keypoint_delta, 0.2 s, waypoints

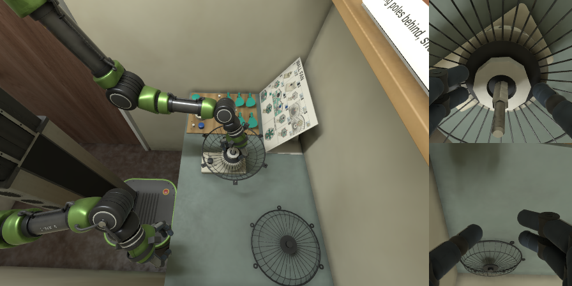R -146 670 36, 34 94 6, -18 1 98, 34, tips 0 -26 146, 12 25 146, -12 25 147. L 83 742 395, -4 100 2, 77 5 -64, 62, tips 0 41 145, 12 -38 147, -12 -39 147. Base. Camera 877, 0 86 51, 100 0 0

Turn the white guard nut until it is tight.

R500500500501500495500500504t500500500 L500500500520498518486501477t500500500i500500500m500500500 B500500500
